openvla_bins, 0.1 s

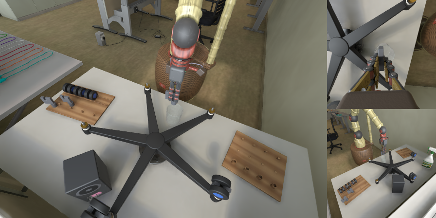R 48 -57 661, -7 62 78, 29 -74 61, 11. Base. Camera 679, 6 -63 -78

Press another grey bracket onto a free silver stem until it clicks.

149 128 127 128 130 131 1 128 128 128
